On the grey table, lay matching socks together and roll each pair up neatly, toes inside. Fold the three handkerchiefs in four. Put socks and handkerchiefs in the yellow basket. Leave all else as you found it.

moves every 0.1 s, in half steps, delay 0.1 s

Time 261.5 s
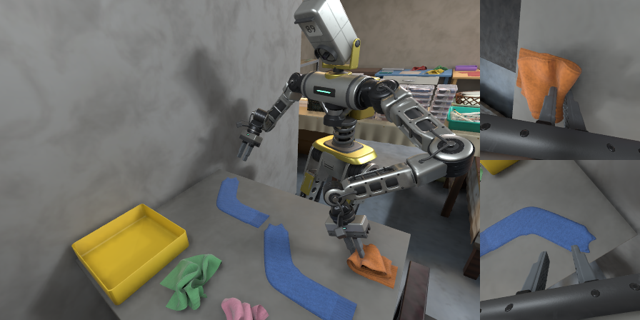C527 R492623495452582470447500585036e532609576 L579653374533591474429542556012e626574379

L485500511
L470500521
L459500532
L452500537
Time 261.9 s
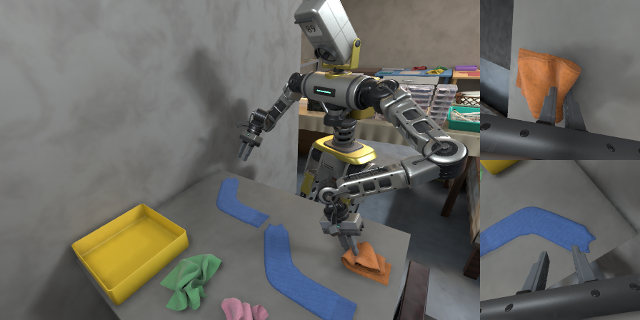C527 R492623495451582470447500585036e532609576 L575653377533591474429542556012e623575379

L452500539
L452500539
L452502537
L452502537e450512513
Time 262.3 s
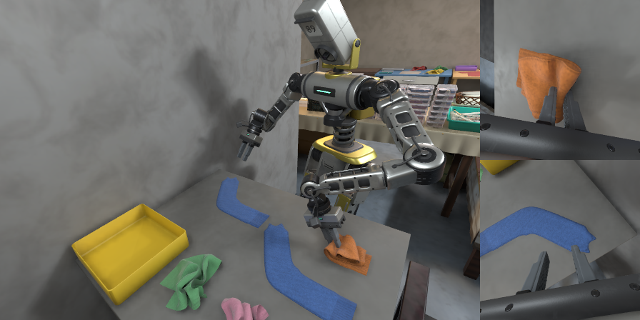C527 R492623495451582470447500585036e532609576 L564652385533591474429542556012e614580382

L454500536
L465500527
L478502518
hold
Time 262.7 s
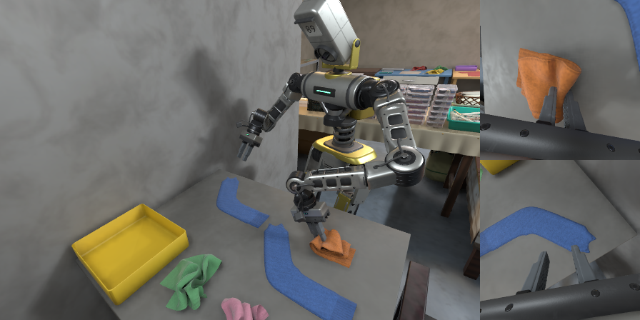C527 R492623495452582470447500585036e532609576 L556652392534591474429542556012e604583385

hold
hold
hold
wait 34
L500498500504500504500
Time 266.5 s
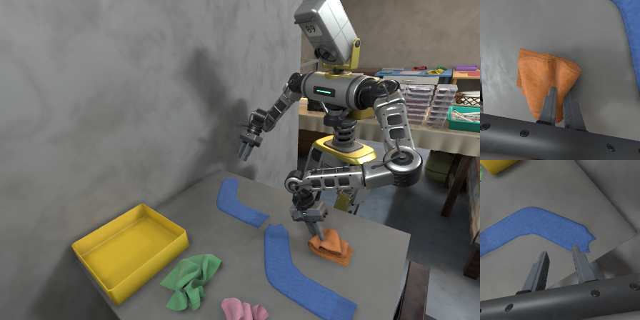C527 R492623495452582470447500585036e532609576 L555652393533591474429542556012e603583385

L500492498507502509500
L504486496511502515500
L507482495516502520500
L509480493518502522500
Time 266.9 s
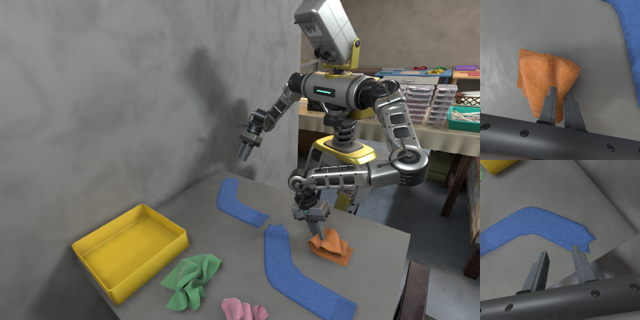C527 R492623495452582470447500585036e532609576 L555651392529593477428537558012e607581383

L511480491518502522500
L513480489520502524500
L513482489520500524500
L517482488520500522500
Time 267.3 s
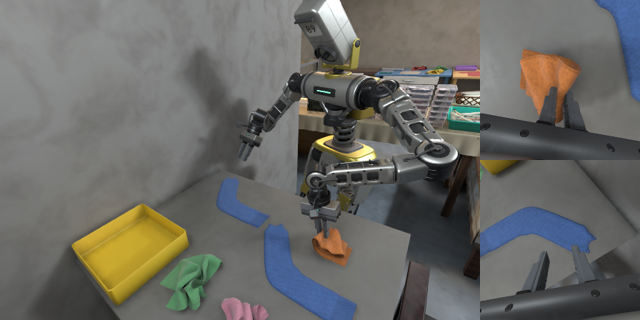C527 R492623495452582470447500585036e532609576 L558646390511599491424514563011e620576380

L519482486520502522500
L522484482518502522497
L524486480518500522500
L524488480520500522500
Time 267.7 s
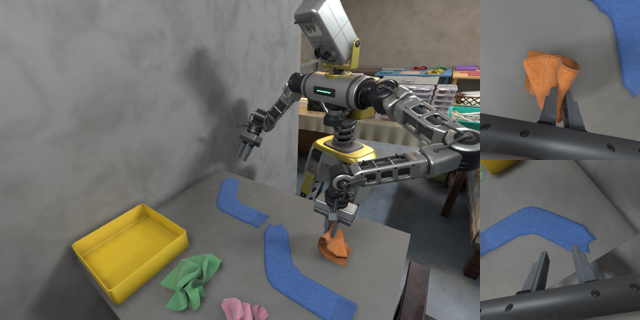C527 R492623495452582470447500585036e532609576 L561643388496600504424495564010e634569379

L524490480520502524500
L524496480520502524500
L526500480520502522500
L526504480520502522500
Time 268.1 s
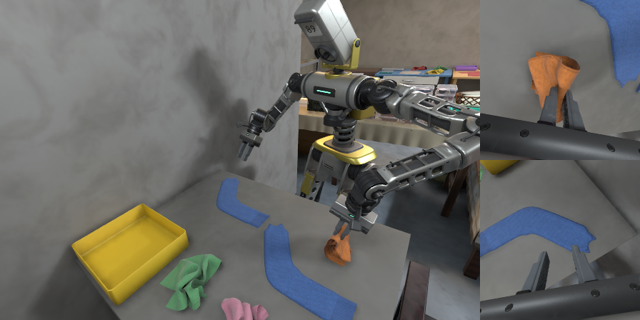C527 R492623495452582470447500585036e532609576 L567641383477595519428470562010e646560380

L526506480520502522500
L524508480520502522500
L524510480518502522500
L524514482518502522500
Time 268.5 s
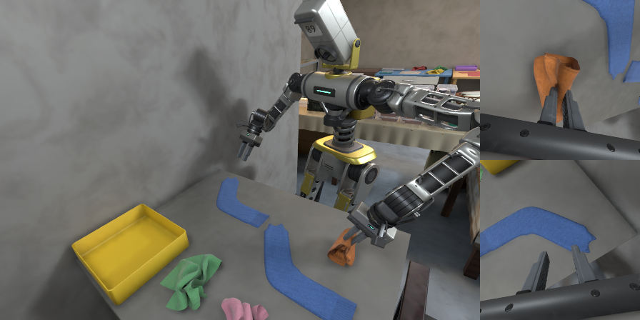C527 R492623495452582470447500585036e532609576 L573642379463587533435450557010e651556382

L524516482520502522500
L522520484520502522500
L519524486518502520500
L513520487513502515500
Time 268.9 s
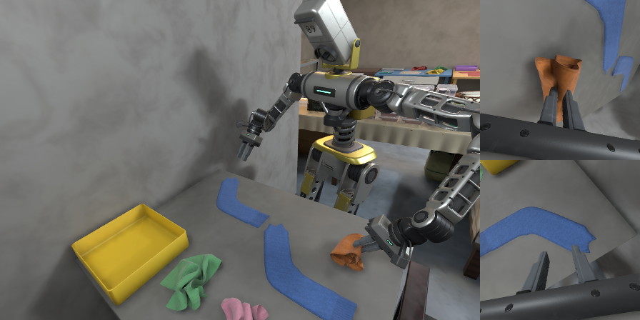C527 R492623495452582470447500585036e532609576 L578645375450574545445433549010e650558382

L507512493507502511500
L502506498503500506500
L500502500
hold
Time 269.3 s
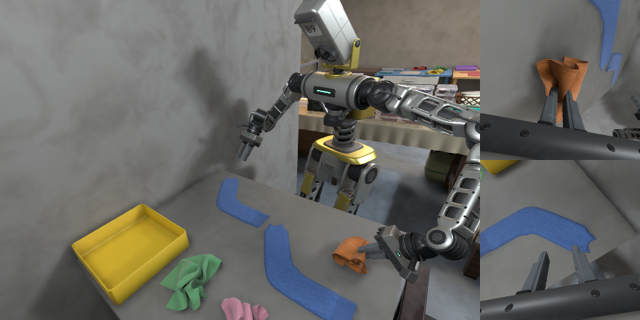C527 R492623495452582470447500585036e532609576 L580648373445567550451426545010e649562381

hold
hold
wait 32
L504500496500500500536
L511500491500500498500
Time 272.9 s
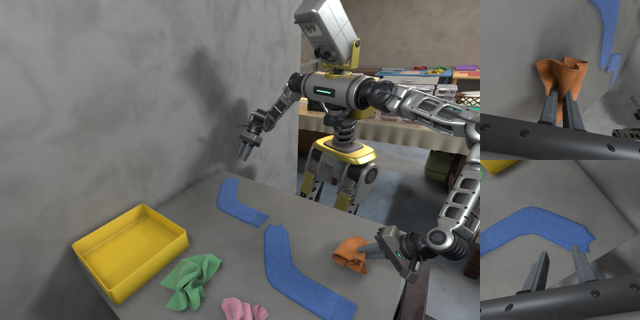C527 R492623495452582470447500585036e532609576 L580648373444566550451425545010e649562381

L522500484495500491500
L528496479489502485500
L524490482486502481500
L515488487482500480500
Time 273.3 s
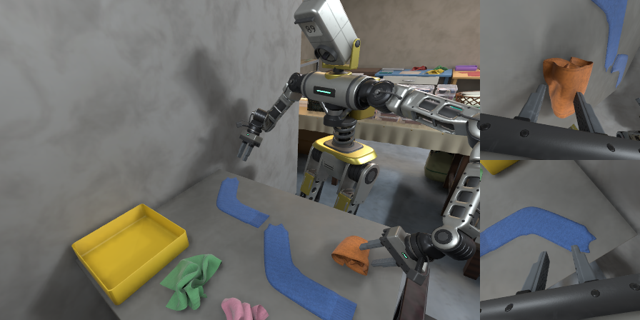C527 R492623495452582470447500585036e532609576 L584648370449571548447430548046e650560382

L509482493480500478500
L504476496480500478500
L502472498480500478500
L502472498480500478500
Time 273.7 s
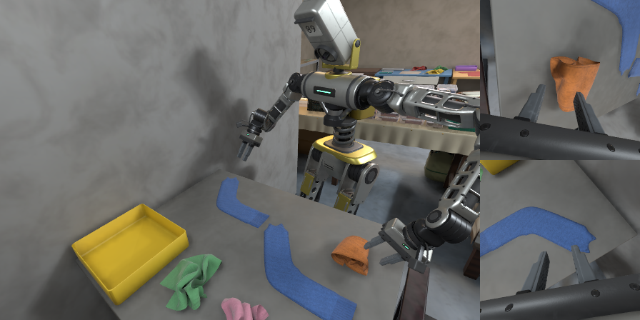C527 R492623495451582470447500585036e532609576 L586644368461585537437447557046e653554382

L498472500480500478500
L496474504480500478500
L491478511480500478500
L484478517480500478500
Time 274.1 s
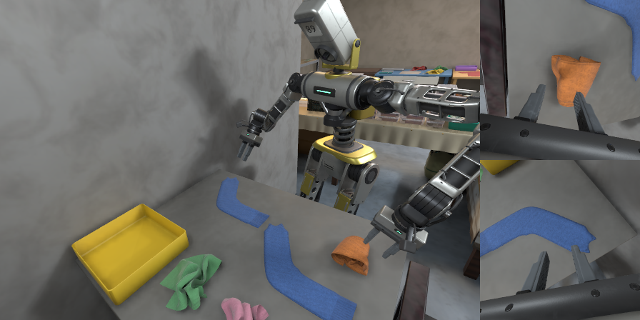C527 R492623495451582470447500585036e532609576 L586639368474593525431464563046e655550383

L478478524480500478500
L475480528480500478500
L473484527480500478500
L471488527480500478500
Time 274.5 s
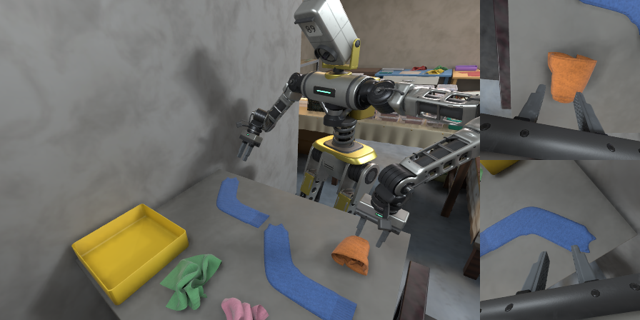C527 R492623495452582470447500585036e532609576 L582634373492599509427488567046e652553382

L473494527484498482500
L477498528487498487500
L479500528489498489500e463528492
L479502532491498489500
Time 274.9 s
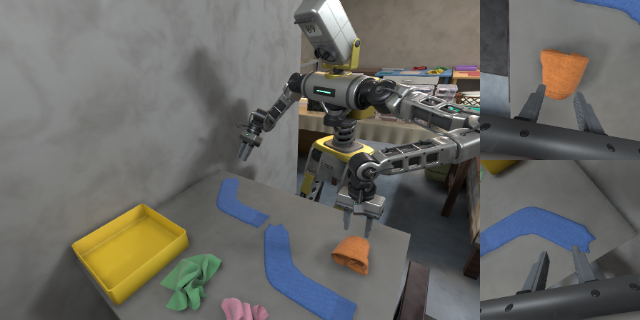C527 R492623495452582470447500585036e532609576 L576632379505600496426507567046e644562380

L479502532493498491500
L481504534493498491500
L481504534493498491500
L478504536493498489500
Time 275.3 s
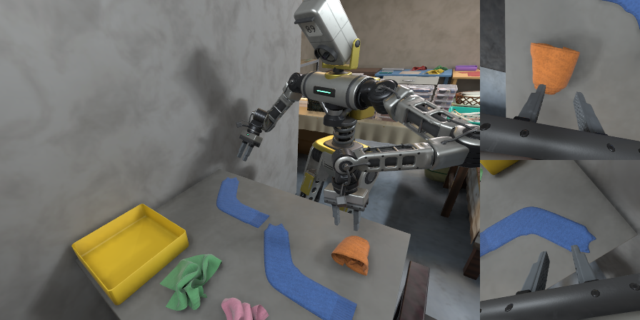C527 R492623495451582470447500585036e532609576 L572632386512599490426516565046e635568379

L478506536491500489500
L480506536491500491500
L487506529495498493500
L492504517496498496500
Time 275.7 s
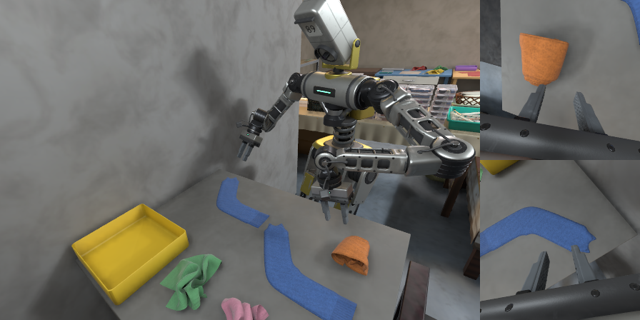C527 R492623495452582470447500585036e532609576 L567633393520597484427526563046e625576380

hold
L498502502
hold
L500500502
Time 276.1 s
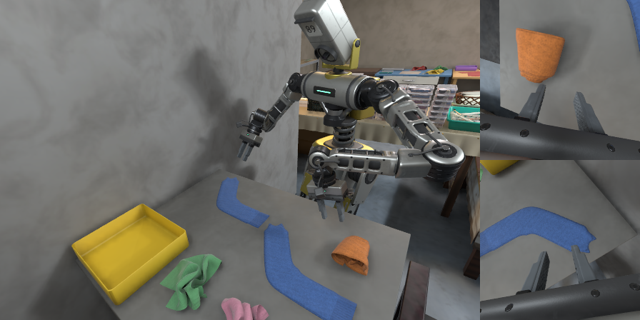C527 R492623495452582470447500585036e532609576 L566634396522596482427528562046e622578380

hold
B500500505
B500500513
B500500524
R500500498 L502500498 B500500533
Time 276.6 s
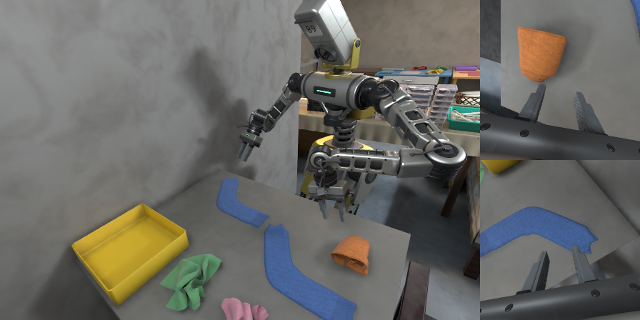C527 R492623494452582469445500584036e531609575 L568634395522596483426528561046e624578380

B500500542
B500500550
B500500558
B500500565
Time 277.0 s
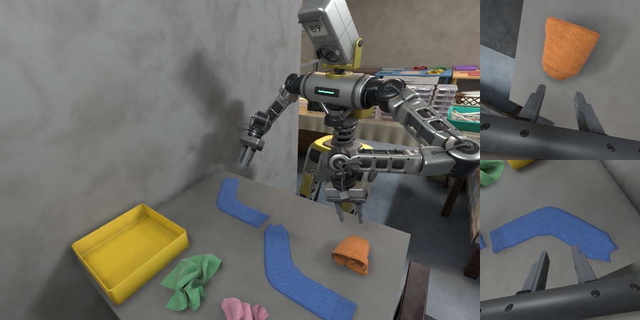C527 R494623482455582464437500578036e523609565 L579634392524596485420528553046e639577383

L502500500 B500500571
R502500498 B500500575
B500500578
B500500580
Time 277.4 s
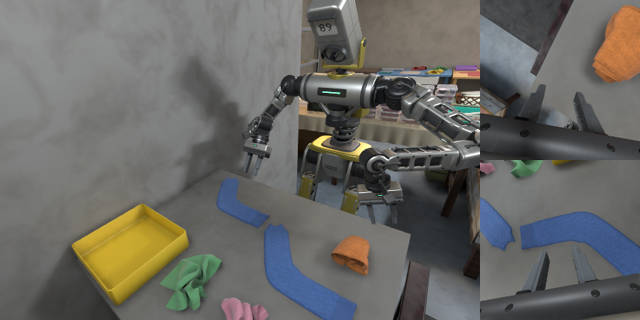C527 R502623456465582455421500562036e513609546 L606634388526596491410528533046e664577392

B500500582
B500500582
B500500580
B500500578
